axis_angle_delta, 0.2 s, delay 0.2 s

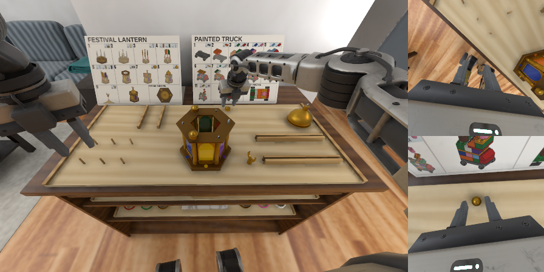R 662 -211 53, 31 1 -95, 3 -100 0, 39. L 358 216 194, 0 0 -100, 37 -93 0, 36. Base. Head -9 46. Camera 119 -13 427, 69 -11 -72, -16 -99 0

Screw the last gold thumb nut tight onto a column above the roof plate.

right position: 0.0 0.0 -2.3
left position: 0.0 0.0 0.0
